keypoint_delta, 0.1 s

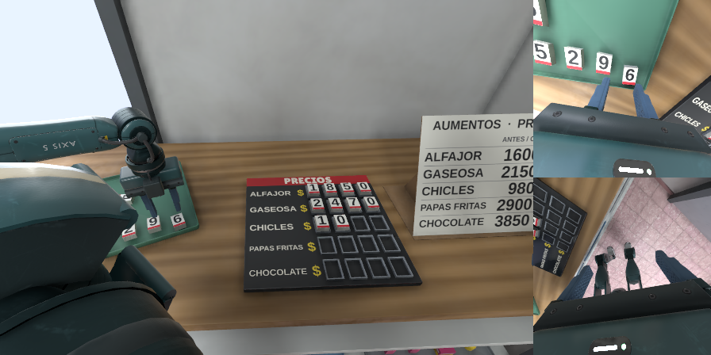R 335 235 113, 0 100 0, 76 0 -64, 110. L -233 436 409, 1 100 1, 94 -1 35, 42. Base. Head 40 40. Camera 508, 0 64 77, 100 0 0

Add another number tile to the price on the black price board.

R500500500 L466509500498500502499499498 B500500500
